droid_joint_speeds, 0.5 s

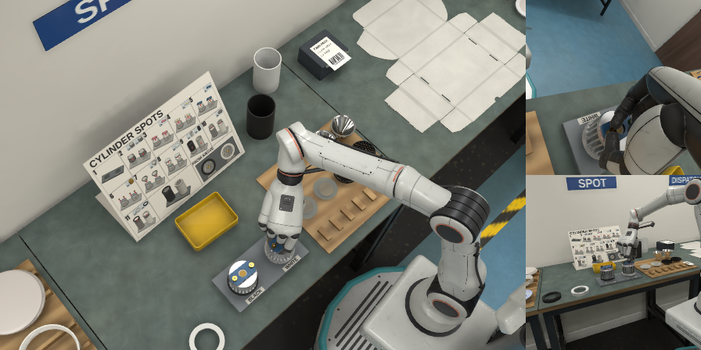R joints -7 13 96 -1 108 -156, 486 167 87, 0 1 -100, -53 85 0, 0, tips 24 51 154, 26 79 156, 9 61 93, -14 58 84, -30 58 76. Torso joints 325. Base. Camera 214 678 1566, 26 -36 -89, -76 -65 4

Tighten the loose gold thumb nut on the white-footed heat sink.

[0.11, -0.43, 0.51, 0.63, -0.94, 1.22, 1.00, 0.000, 0.000, 0.000, 0.000, 0.000, 0.000, 0.000, 0.005, -0.007, -0.002, 0.005, -0.007, -0.001, 0.002, -0.004, 0.000, 0.000, 0.000, 0.000]
